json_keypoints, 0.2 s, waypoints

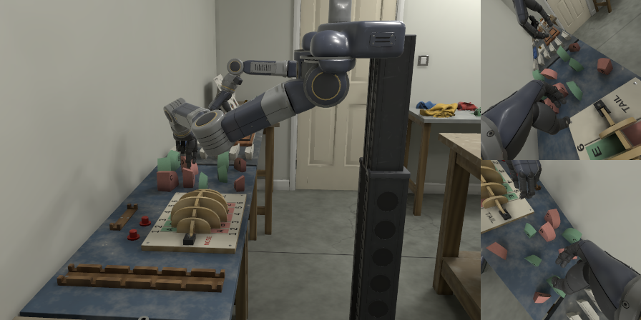R 413 -457 203, -24 -8 -97, 91 33 -26, 27, tips 15 26 125, 23 68 126, 7 68 126, -10 40 66, -21 39 60. L 500 -184 125, 4 -5 -100, 1 100 -5, 27, tips 15 -26 125, 24 -68 125, 6 -68 126, -10 -40 66, -21 -39 60. Base. Camera 195 1270 553, 8 -96 -27, -100 -9 -1
{"right": {"points": [442.3, -447.0, 318.5, 391.8, -464.9, 208.6, 434.5, -449.4, 196.5], "thumb": [14.8, 25.6, 124.6], "index": [23.1, 67.6, 125.8], "middle": [6.7, 67.8, 125.8], "ring": [-9.8, 40.4, 65.9], "little": [-21.1, 39.2, 59.7]}, "left": {"points": [495.1, -178.4, 245.0, 499.8, -160.9, 124.1, 499.4, -207.8, 126.4], "thumb": [15.1, -25.8, 124.6], "index": [23.8, -67.7, 125.4], "middle": [5.9, -68.0, 125.7], "ring": [-9.6, -40.3, 65.8], "little": [-20.9, -38.8, 59.6]}, "base": [0.0, 0.0, 0.000]}

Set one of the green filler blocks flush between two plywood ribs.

{"right": {"points": [442.9, -448.4, 317.8, 392.4, -466.1, 207.8, 434.9, -450.7, 195.8], "thumb": [14.4, 26.4, 124.7], "index": [23.0, 67.7, 125.8], "ring": [-9.8, 40.4, 65.8], "little": [-20.8, 39.3, 59.7]}, "left": {"points": [495.6, -179.7, 244.5, 500.2, -162.0, 123.6, 499.8, -209.0, 125.9], "thumb": [14.8, -25.2, 124.6], "index": [23.6, -67.2, 125.3], "middle": [5.9, -67.9, 125.7], "ring": [-9.6, -40.4, 65.6], "little": [-21.2, -39.3, 59.4]}, "base": [14.3, -51.8, 0.000]}
